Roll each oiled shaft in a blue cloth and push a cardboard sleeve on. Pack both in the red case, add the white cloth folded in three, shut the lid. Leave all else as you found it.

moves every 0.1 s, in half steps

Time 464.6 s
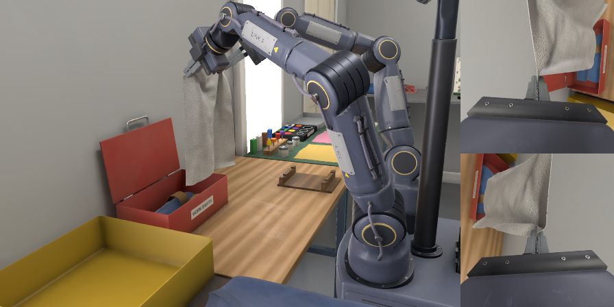C516 R487530583417556498444417503002e609525588 L465529539440556557542583463002e544527448

R452490487504524503500 L450492481500480504500
R455494487503522505500 L451494485501482506500
R457500491503522505500 L456500489500486504500
R461504494502520504500 L461504494502488504500e474510511
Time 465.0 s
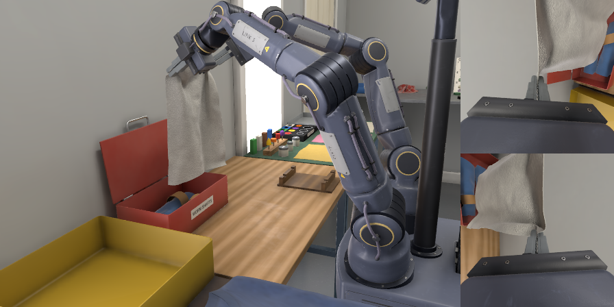C516 R477529581417554513447416510002e598526583 L454529536431554549544584468002e540528451

R461506495504518503500 L461506494502490504500
R461508498504516503500 L459508494502490504500
R461508498502516504500 L461508495502490504500
R462508497502516504500 L461508495502490504500
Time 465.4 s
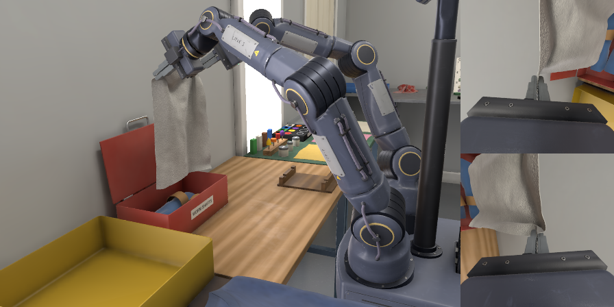C516 R469530580418552523450415514002e589527577 L446530535427553544544585472002e535530454

R466506495502516504500 L465506493501492502500
R469506496501514502500 L468506494501492502500
R471506497501512502500 L469504496502492504500
R479504499501510502500 L479502499502494504500
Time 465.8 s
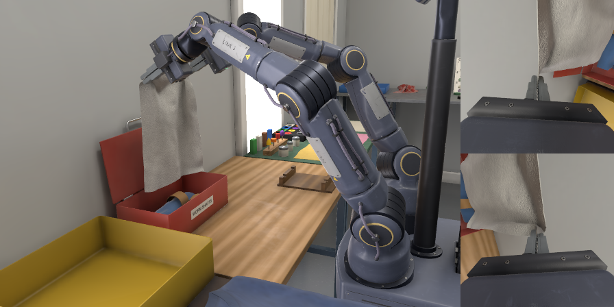C516 R461532579420551533453414519002e580530572 L437532533424551540545586476002e532531456

R487502498502506504500 L488500499
R497500499501504502500 L496500497
R503498501
hold
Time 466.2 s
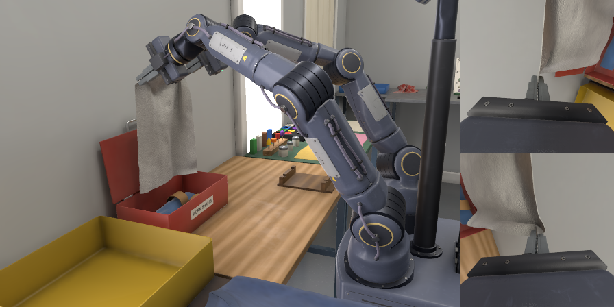C516 R458533579421550536454413520002e577531570 L435533533423550539544587476002e531532457

hold
hold
hold
hold
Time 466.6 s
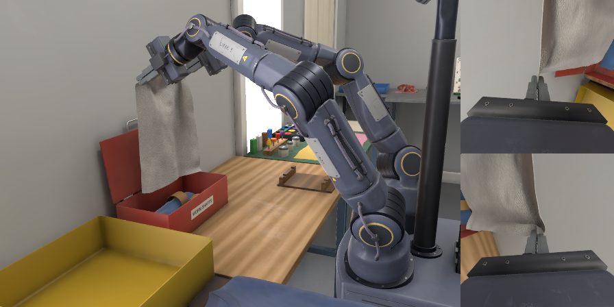C516 R458533579421550536454413520002e577531570 L435533533423550539544586476002e531532457

hold
hold
hold
hold
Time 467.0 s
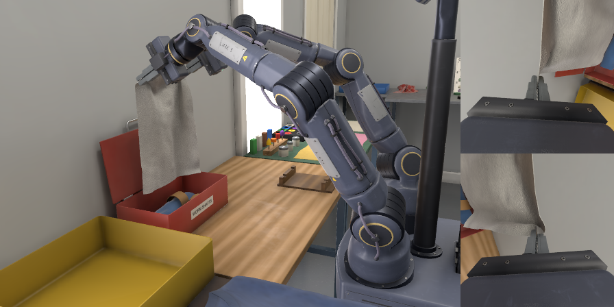C516 R458533579421550536454413520002e577531570 L435533533423550539544586476002e531532457

hold
hold
hold
hold
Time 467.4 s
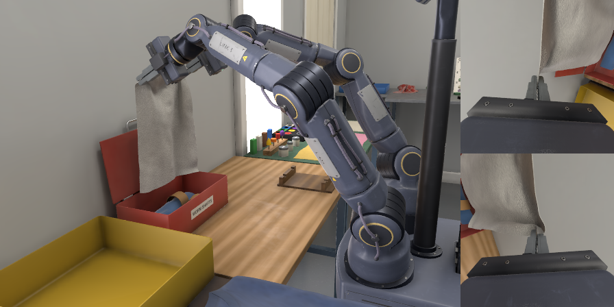C516 R458533579421550536454413520002e577531570 L435533533423550539544586476002e531532457

hold
hold
hold
hold
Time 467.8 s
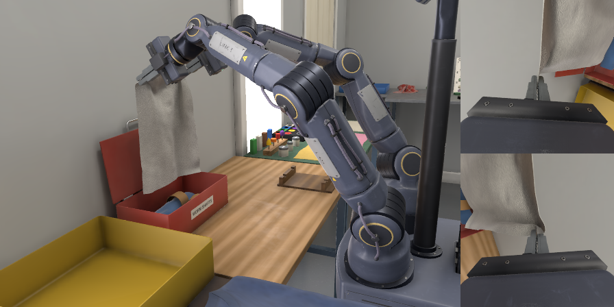C516 R458533579421550536454413520002e577531570 L435533533423550539544586476002e531532457

hold
hold
hold
hold
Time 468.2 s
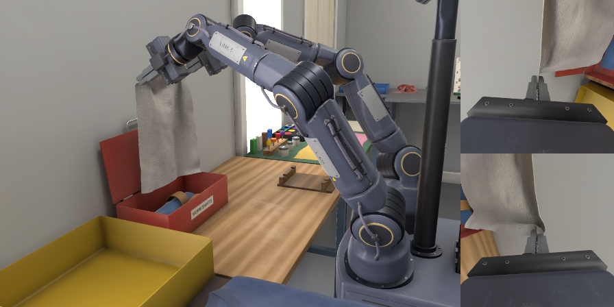C516 R458533579421550536454413520002e577531570 L435533533423550539544586476002e531532457

hold
hold
hold
hold
